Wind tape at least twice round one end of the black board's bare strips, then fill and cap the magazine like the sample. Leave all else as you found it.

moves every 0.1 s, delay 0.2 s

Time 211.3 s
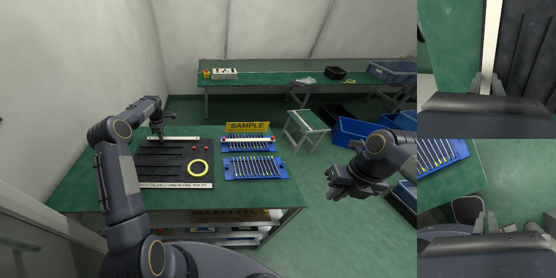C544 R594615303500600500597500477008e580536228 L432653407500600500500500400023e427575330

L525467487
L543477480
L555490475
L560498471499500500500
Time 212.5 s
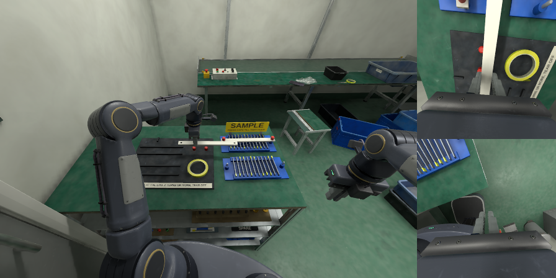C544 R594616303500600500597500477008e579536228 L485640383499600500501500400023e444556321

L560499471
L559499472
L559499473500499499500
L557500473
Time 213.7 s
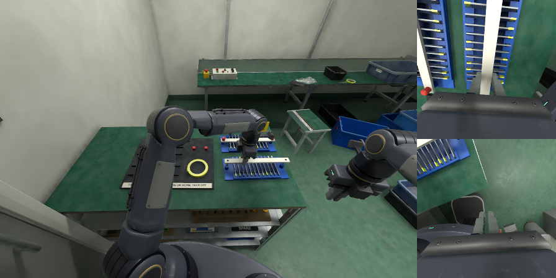C544 R594616303499600500597501477008e579536228 L539643358500600500503500400023e474559321

hold
hold
hold
hold
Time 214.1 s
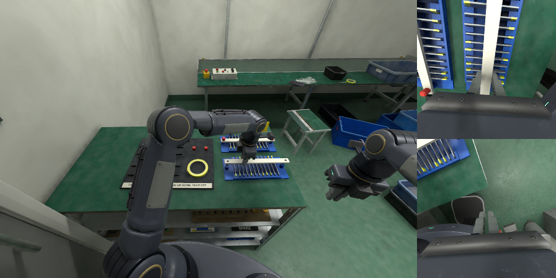C544 R594616303499600500597501477008e579536228 L539643358500600500503500400023e474559321

hold
L498499500
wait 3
L499503499
L499507499500499500500
L499509499
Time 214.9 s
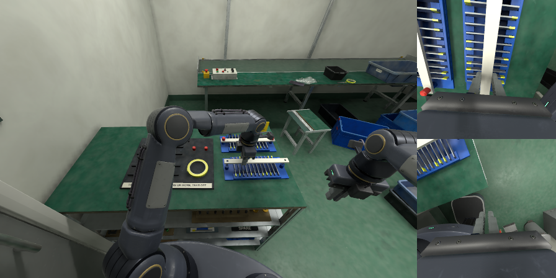C544 R594616303499600500597501477008e579536228 L538643359500600500503500400023e474559321

L499507499
L499507499
L499507499
L499508500
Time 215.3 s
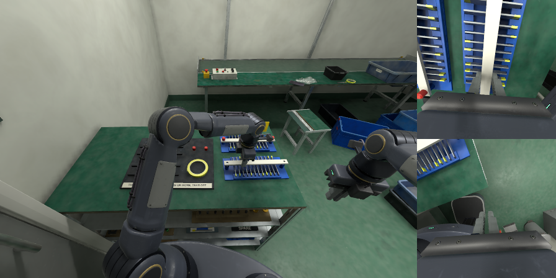C544 R594616303499600500597501477008e579536228 L538646359500600500504500400023e475560322

L499508500
L499505499
hold
hold
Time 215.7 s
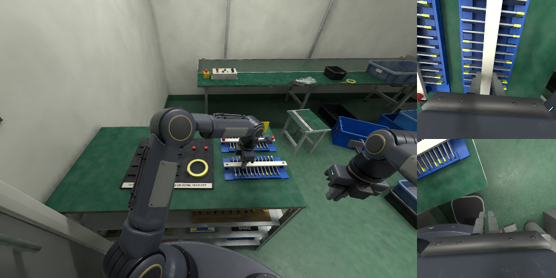C544 R594616303499600500597501477008e579536228 L538650359500600500504500400023e475561323

hold
L499500499500500500513
hold
hold
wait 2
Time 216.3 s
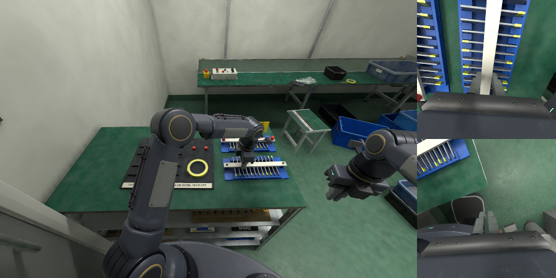C544 R594616303499600500597501477008e579536228 L538650359500600500504500400023e475561323

hold
L499492500
L498481500
L491473505501493499494
L477474514504482499500
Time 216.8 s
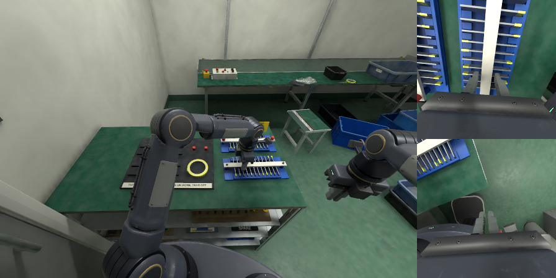C544 R594616303499600500597501477008e579536228 L538650359500600500504500400036e475561323

L462484525506470497500
L450494533507461495500
L444502536507457493500
L443504538507455492500
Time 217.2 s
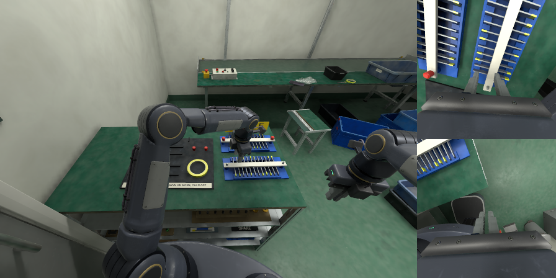C544 R594616303499600500597501477008e579536228 L532641363501600504520504402035e469555319

L446504536507457491500
L448504535506459490500
L457506528505467491500e482500500
L472508517503479494500
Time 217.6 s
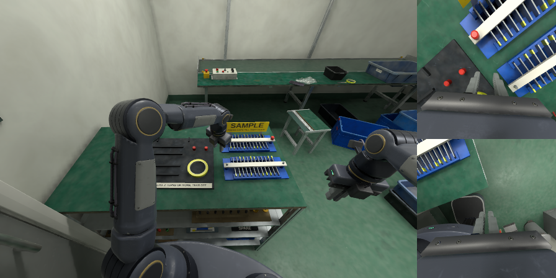C544 R594616303499600500597501477008e579536228 L510642378505599516574507433030e458551316

L487509507502490497500
L495507502501496499500
L499505500
L500503499
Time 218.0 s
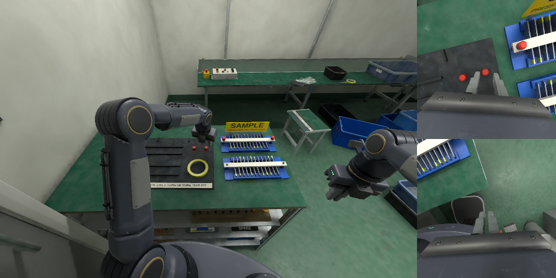C544 R594615303499600500597501477008e580536228 L495645388508597524595500469030e453551316

hold
hold
hold
L500507500
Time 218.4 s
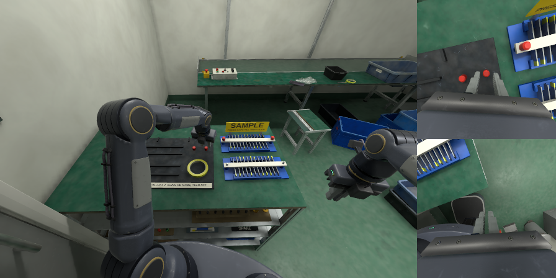C544 R594615303499600500597501477008e579536228 L495647388508597525595500470030e453551316

L500515501
L499519500
L499516499500500500470
L500509499
hold
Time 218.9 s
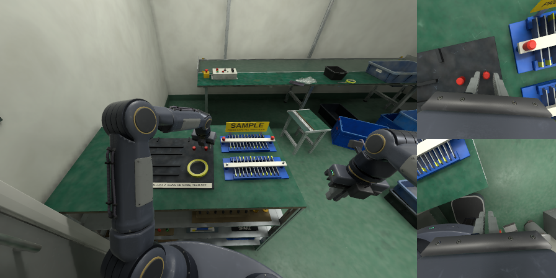C544 R594615303499600500597501477008e579536228 L495652389508597525595500470030e454553318

hold
hold
hold
L499497499
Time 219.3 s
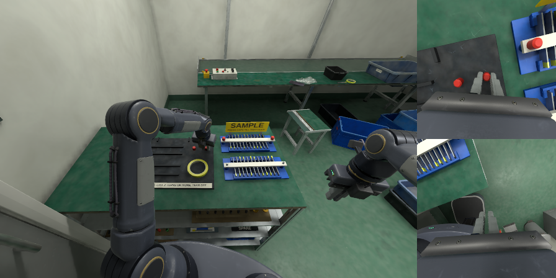C544 R594615303499600500597501477008e579536228 L495655389508597525595500470017e455554319

L499488499
L501478498
L506468493500502500500
L512465484500504500500
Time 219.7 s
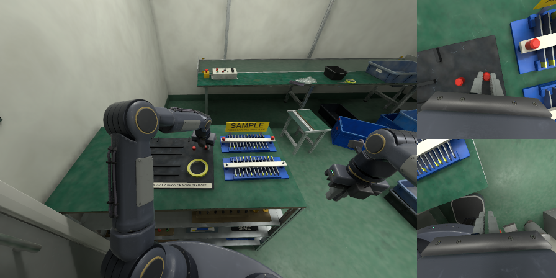C544 R594615303499600500597501477008e579536228 L495653389508597525595500470016e455553319

L523472471500508500500
L532485460500511500500
L537493454500512500500
L538494453500512500500
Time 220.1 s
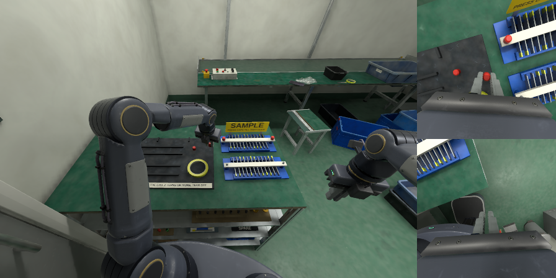C544 R594615303499600500597501477008e579536228 L500640383509597524593500464016e453548312

L534495458499511500500
L528497464499510500500
L518501477500507500500
L509505487
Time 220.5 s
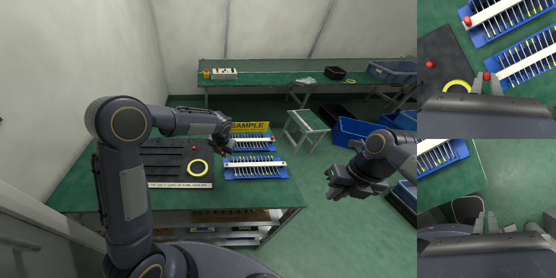C544 R594615303499600500597501477008e579536228 L516638363513597522585500448016e456544306

L502506495
L500505498
hold
L499501500
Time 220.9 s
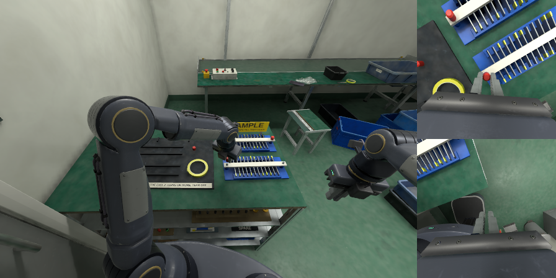C544 R594615303499600500597501477008e579536228 L520640358514597522583500444016e458543305

hold
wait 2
L499504499
L499508498
L499509498
